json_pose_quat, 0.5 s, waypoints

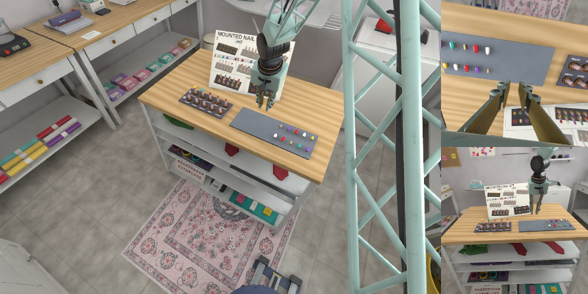R 797 455 113, 25 2 -97, -1 100 1, 26. Camera 43 248 778, 52 31 -80, 51 -86 0
{"arm": {"position": [0.797, 0.455, 0.113], "rotation": [0.127, -0.003, 0.992, 0.008], "gripper": 0.026}}

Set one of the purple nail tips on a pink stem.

{"arm": {"position": [0.795, 0.333, 0.107], "rotation": [0.119, -0.003, 0.993, -0.002]}}
